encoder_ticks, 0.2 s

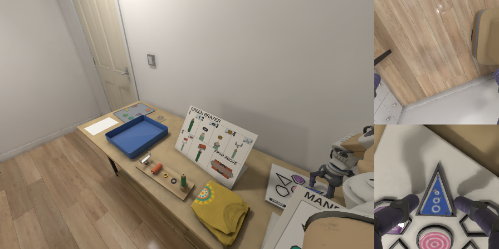R joints 56 84 -123 47 -28 36 -71, 109 -752 40, 0 0 -100, -84 54 0, 39, tips 0 -28 146, 0 28 147. L joints 131 23 78 107 71 33 -140, 134 614 340, 0 0 -100, 0 -100 0, 126, tips 0 75 146, 0 -74 147. Torso joints 548. Base. Head -30 35. Camera 92 -45 675, 71 -41 -58, -50 -87 0
2690,3006,643,2585,1729,2455,1240,39,0,-28,146,0,28,147,3540,2314,2939,3267,2860,2421,457,126,0,75,146,0,-74,147,548,0,0,2048,1708,2447

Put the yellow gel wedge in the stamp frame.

2786,3052,678,2637,1590,2393,1204,38,0,-28,146,0,27,146,3540,2314,2939,3267,2860,2421,457,126,0,75,146,0,-74,147,548,0,0,2048,1708,2447
